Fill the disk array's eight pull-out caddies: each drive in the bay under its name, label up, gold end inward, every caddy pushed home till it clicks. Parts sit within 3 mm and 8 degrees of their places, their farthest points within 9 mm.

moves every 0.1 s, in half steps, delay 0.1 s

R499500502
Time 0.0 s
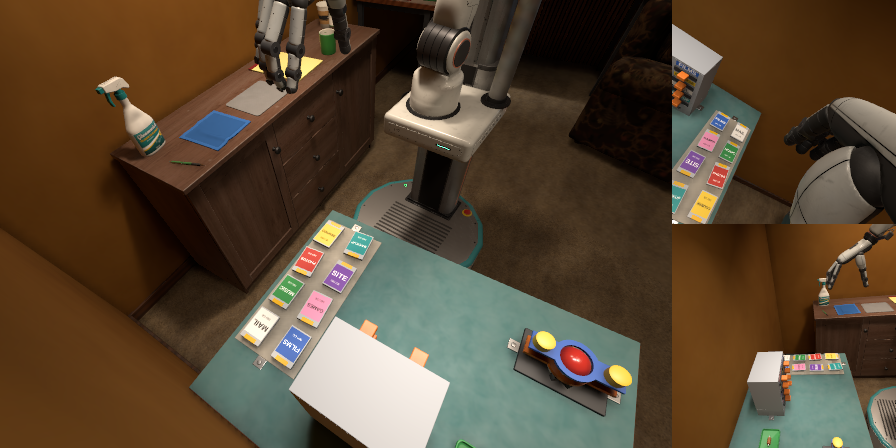C552 R488570399501600500438501422136t521485675i530648677m506649678r482650673l460647646e581518496

B501504500
B503515500
R503498499 B507530500
B510543500
B512552500
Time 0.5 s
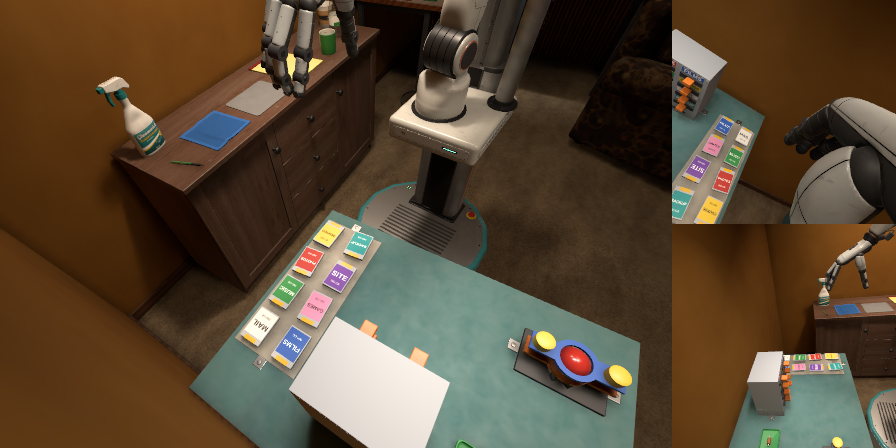C552 R493570392501600500438501422136t521484675i530648677m506649678r482650673l460647646e585518491

B512556500
B512556500
B511550500
B508540500
B506528500
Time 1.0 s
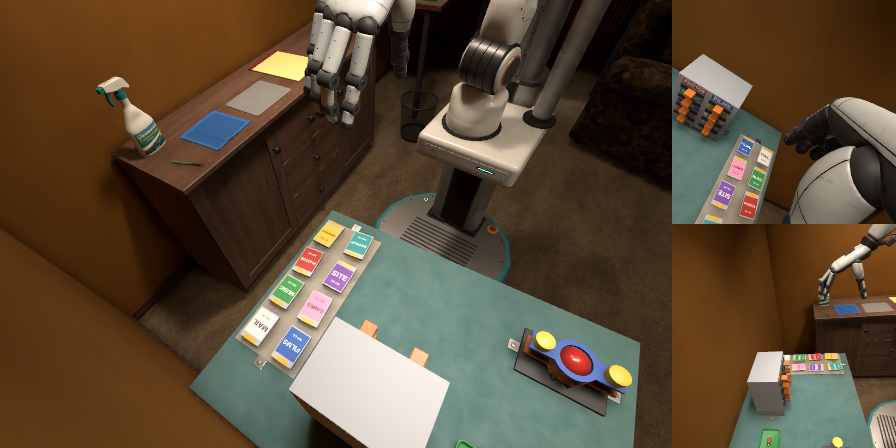C552 R514570367500600501438501422136t521484675i530648677m506649678r482650673l460647646e607518465

B503512500
hold
hold
hold
hold
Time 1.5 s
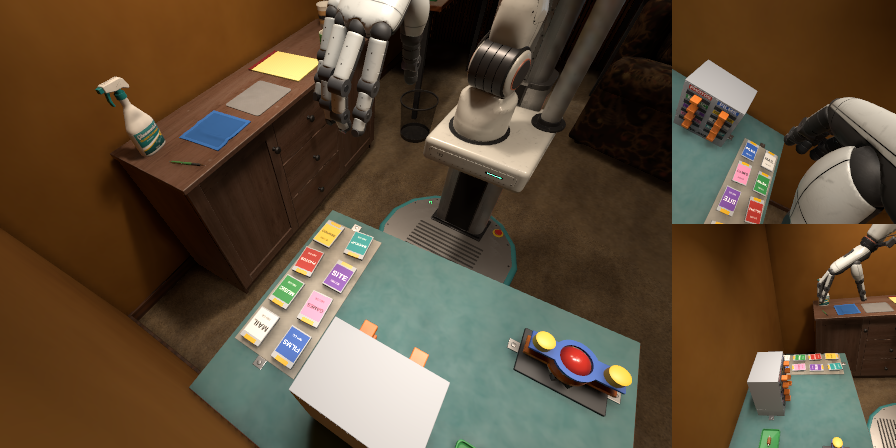C552 R515570366501600501438501422136t521484675i530648677m506649678r482650673l460647646e608518463

hold
hold
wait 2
Ri498500500m500482499r500493501l500499500
Ri495500500m500444485r500461498l502479508
Ri493500499m502420452r502416467l507436502
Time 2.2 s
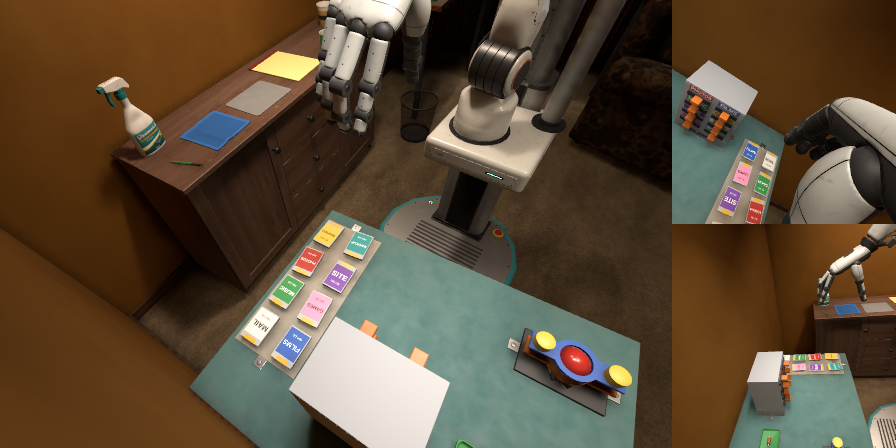C552 R516570365501600500438501422136t521485675i529648677m506638678r482645673l460645647e609518463

Ri494500499m503436432r503418431l510412468
Rm503470446r503453427l507434435
Rr502489460l503474440
Rm500499493
Rr500500497l501500495
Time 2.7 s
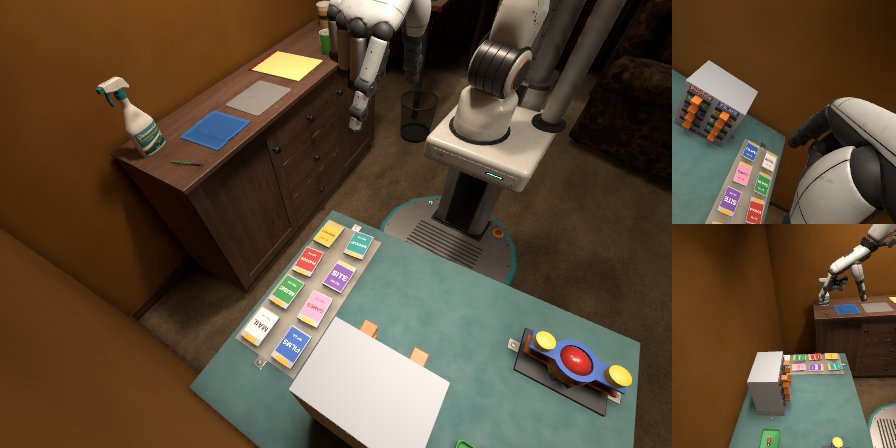C552 R516570365501600500438501422100t521484675i522648676m509562608r486556599l469553594e609518463

Rr500501494l501501497
Rr500501495l501500498
hold
Rl500500499
R500500500t500502501i500493502
R511508492496496500500t500507501i500486502
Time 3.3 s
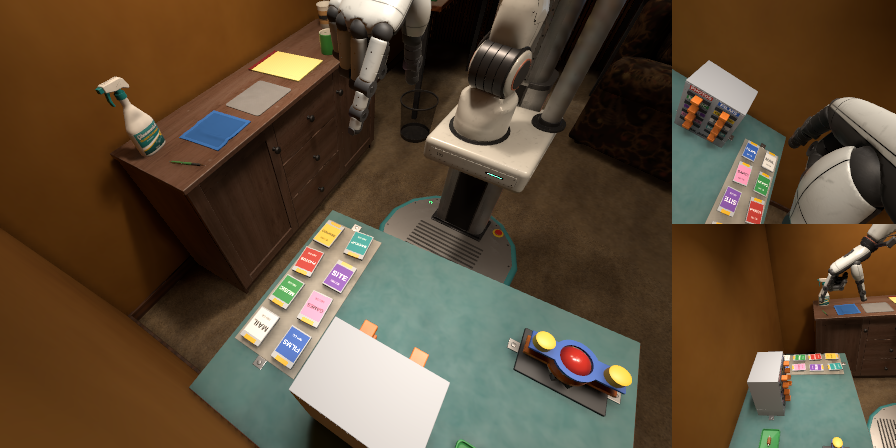C552 R516570365501600500438501422099t521484675i522648676m508562606r486557594l470555585e609518463

R524520478489494499500t500512502i500482502
R542536460483490498500t500514501i500486500
R555548442475488497500i500488500
R558552437470492497500i500488500
R556548441466496497500t499503498i499487500
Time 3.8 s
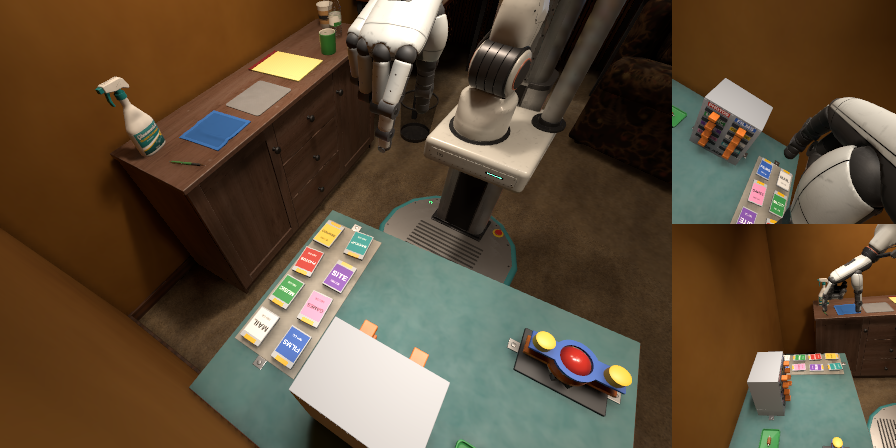C552 R524578356502599489444492418072t522500678i522627678m508562606r486557594l470555585e611518466

R546544447466502497500t500508499i500488500
R535538452467508495500t500511500i500488500
R523534458470514494500t500512500i500488500
R511530465470520492500t500512500i500488500
R500528473475524492500t500511500i500489500
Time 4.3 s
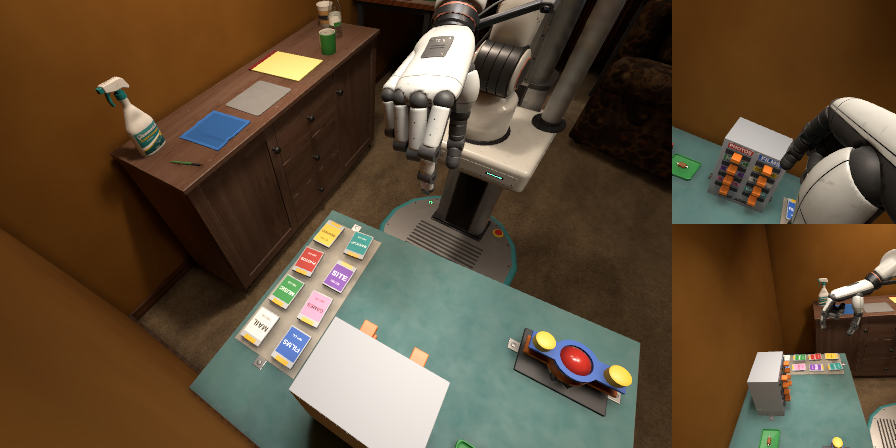C552 R535589339504591460438471427049t521513677i522605678m508561606r486557594l470555585e612520471

R490528479477528493500t500511500i500495500
R482526487481530493500t500511500i500496500
R475524492486528493500t500511500i499498500
R473520491490528493500t500511500
R467524495491534491500t500505499i500492498m500501499r500500499l500500499
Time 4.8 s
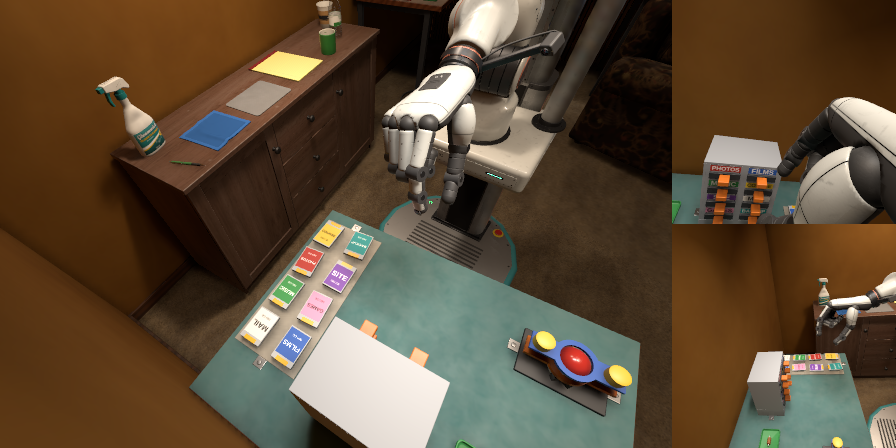C552 R531596334498583445421465450028t521530677i522597678m508561605r486557594l470555585e608519469

R460530496492540489500t501520496i503477494m500500496r500500496l500501497
R455534496495542488500t500503500i499500500m500501500r500501500l501500500
R454536493496544489500t501511498i501493498m500500499r500501499l501500499
R457536492499544488500t499493502i498513503m500500503r500500502l500500502
R460538487500546487500l500500501
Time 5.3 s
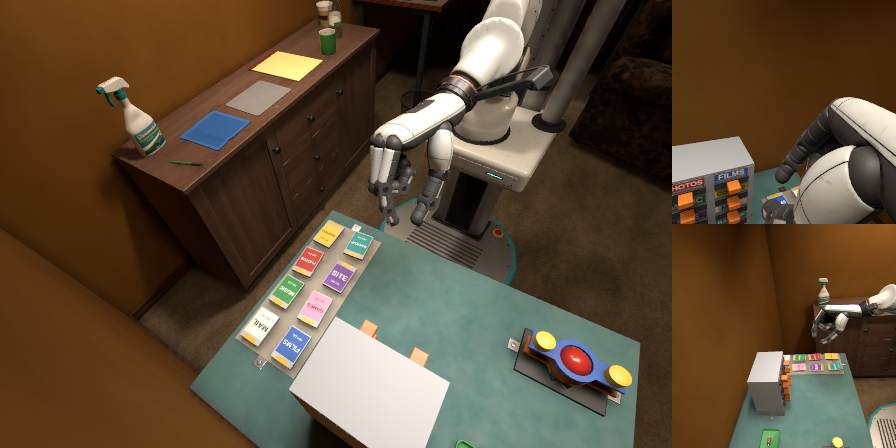C552 R519605332485581443405472485009t522544675i523586676m509562604r486557593l470556584e600517458

R464540478501546485500
R470544470499544484500
R476548457500546482500i500501500m499500500
R484552447500546482500i500501500
R495560433500544482500
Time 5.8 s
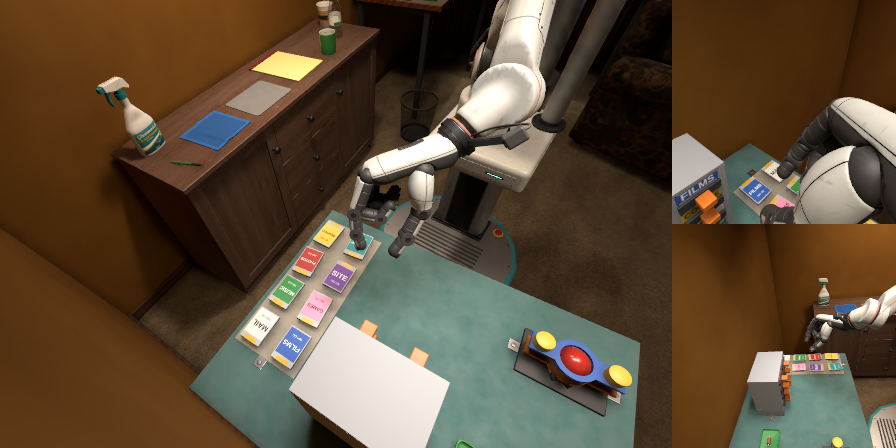C552 R510615326476583450404486523020t521537676i522595678m509562606r486557594l470556585e592518439

R505562427498540481500i500501500
R509550437498530486500
R508536457498520490500i500501500
R505516480
hold
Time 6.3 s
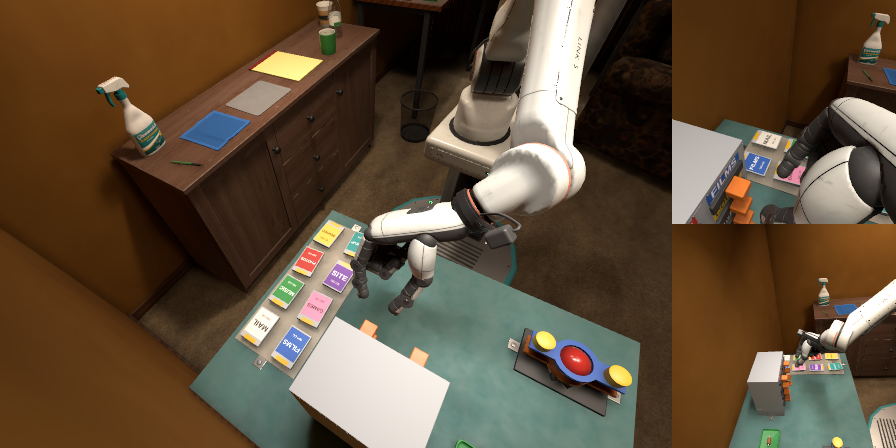C552 R511630310473587458415499553020t521537677i522595678m508562606r486557594l470556585e585528411

R498496504498500499500
R498498504m499500500
hold
Ri501500500
Rm499500500
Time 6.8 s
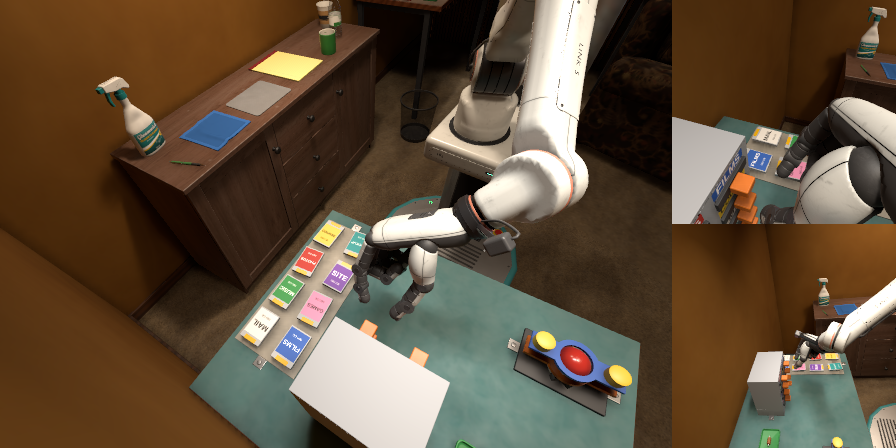C552 R511631309473587458416500554021t521537677i523596678m507562606r486557594l470556585e585529410

R500496504
R499496506
R499496506i500501500m499500499
hold
Ri501501500
Rm499500500
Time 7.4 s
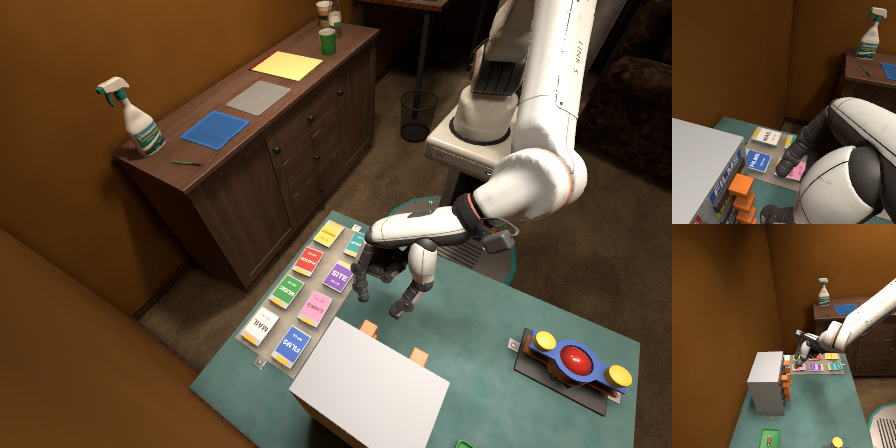C552 R511631310473587458416500554021t521537677i524596678m506562605r486557594l470556585e585528410

R497498496
R493500488i499500500
R487502476i499500500m499500500
R481504462
R479502461499500502500
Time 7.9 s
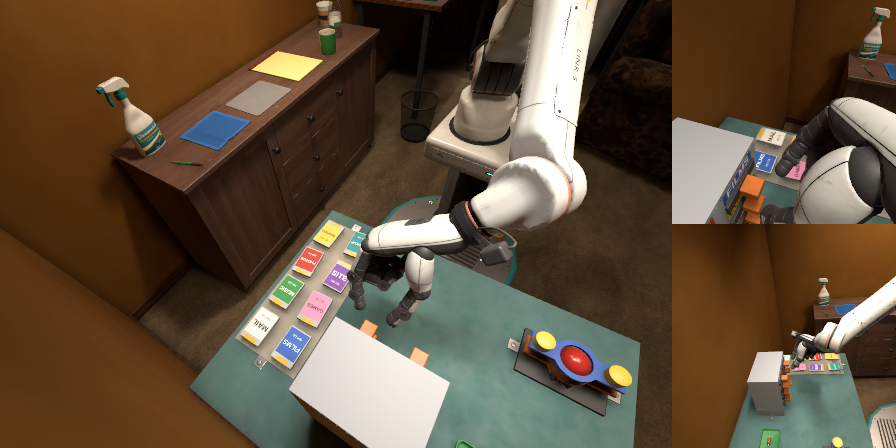C552 R509631305473587458416500554021t521537677i525596678m505562605r486557594l470556585e584530408

R483500471i501500500m499500500
R489496486
R495496496m498500500
hold
Rt500503500m499500500
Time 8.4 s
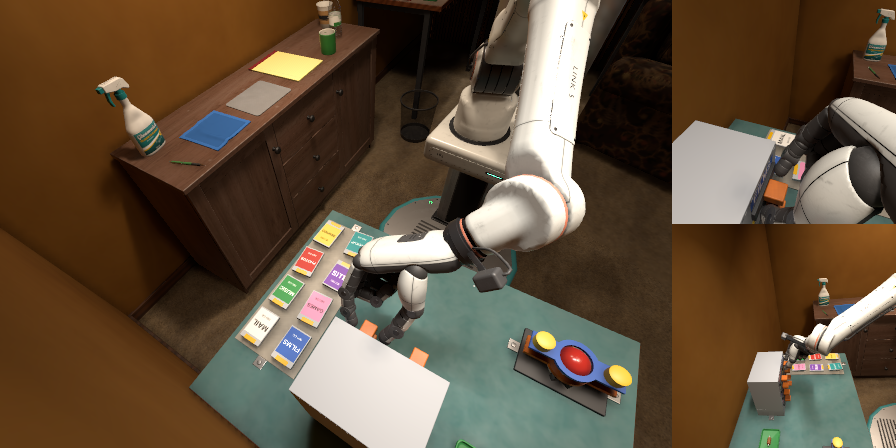C552 R506632300473587458416500554021t521537677i527596678m504562605r486557594l470556585e582534402

Rt500505500i500499500
hold
Rt500504500m499500500
Rt500504500i501499500
Rm498500501
Rt500504500i501504500
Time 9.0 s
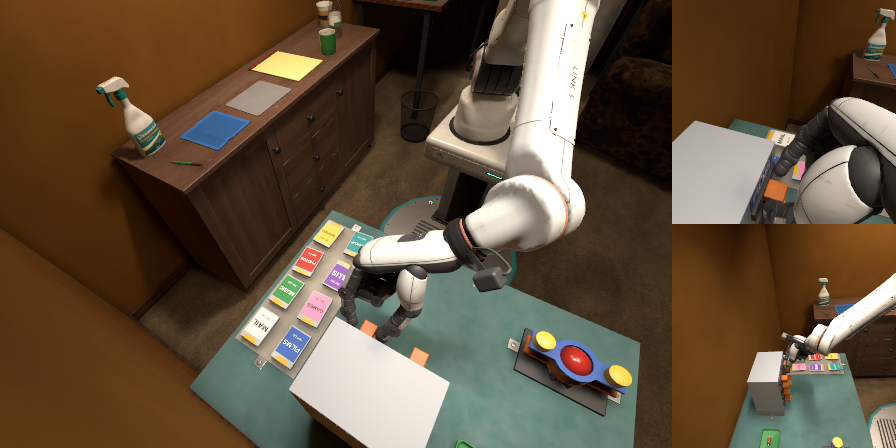C552 R506632300472587458416500555014t521543677i527595678m504562605r486557594l470556585e582534402

Rt501507498i501495498m500500499r500500499l500500499
Rt503525491i502477492m502500496r500501496l500500497
Rt504541482i503460484m503499495r500500496l501500496
Rt505545479i503459482m503499495r500500496l501501496
R499490502i497466485m502500495r500500496l501501496
R505488512t501545479i493470487m502500496r500500496
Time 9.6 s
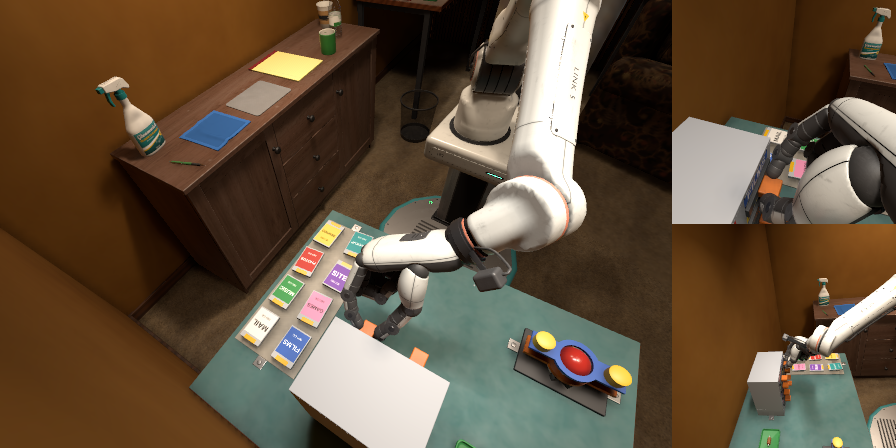C552 R507633301472587459417500556004t527547676i537583674m506561600r486557590l470556581e582534402

R524504547t508543480i507468485m501500496r500501496l501501497
R534506561i508467484m501500496r500501496l500501497
R544504573m501500496r499501496l500501497
R550500580t505533484i507469486m500501496r499501496l500501497
R549502582m500501497r499501497l500501497
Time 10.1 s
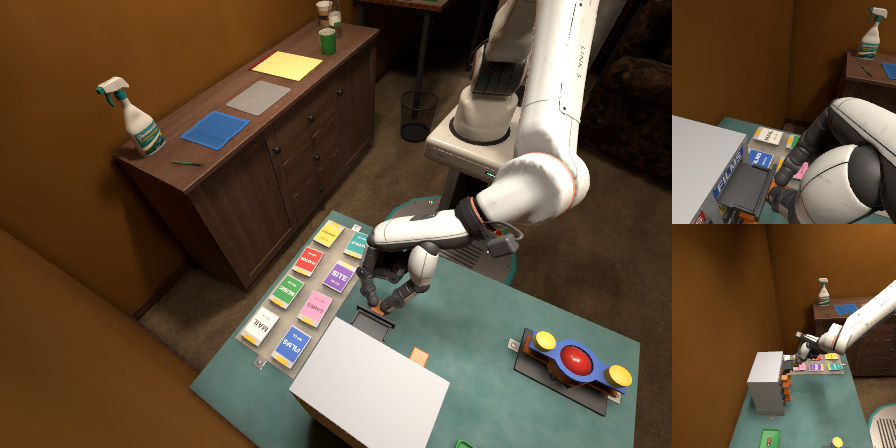C552 R514631313472586457416500554000t521558673i523582675m509561592r486558583l470558575e587526415

R547508577t506536482i507467484m501502498
R537526561t506535482i507467483m501502498r500502498l500501498
R526548546m500502499
R517574533
R514592525t507529486i506472487m500501499r499502499
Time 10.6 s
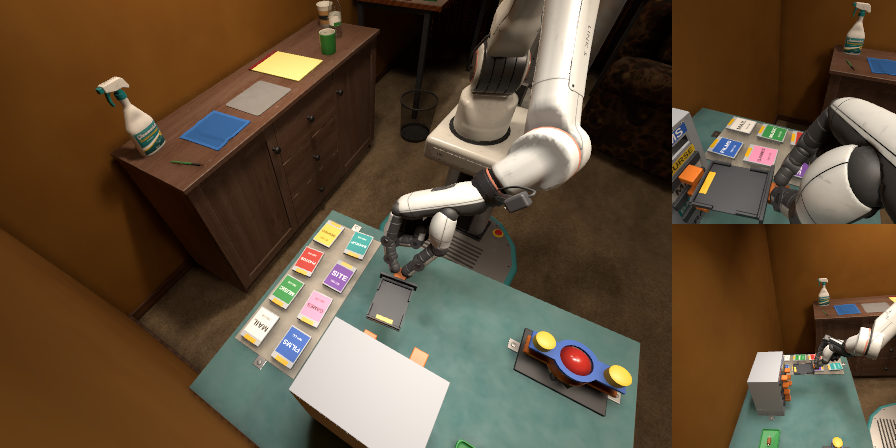C552 R524639329472586457416500554000t519559673i523582675m509564589r486560580l469559572e590523421

R514602525t506522490i504478490r499502498
R513600524i504479491r500501499
R513596524t506526488i505475488
R514596522t507530485i506470485
R512576517t507534482i506466482m500500501
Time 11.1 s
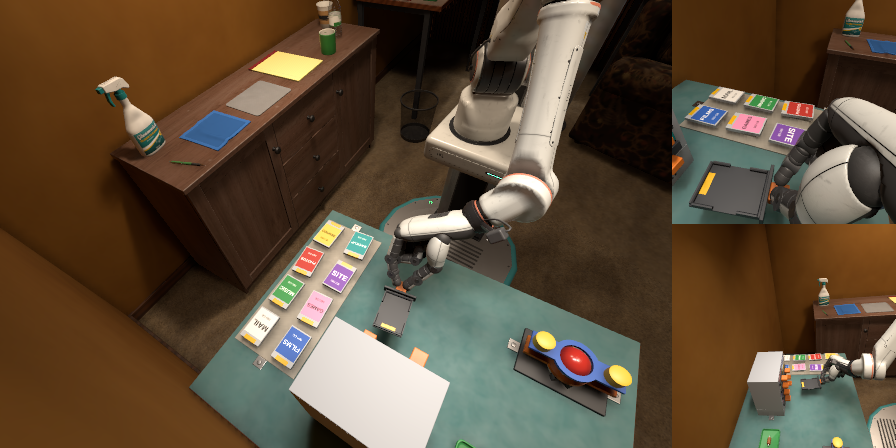C552 R528664335472586458416499554000t520560673i524582675m510564588r486561579l469560572e588529409

R507552512
R503532508
R500522504
Rt506529486i505470485
R498516504t507533483i506466482
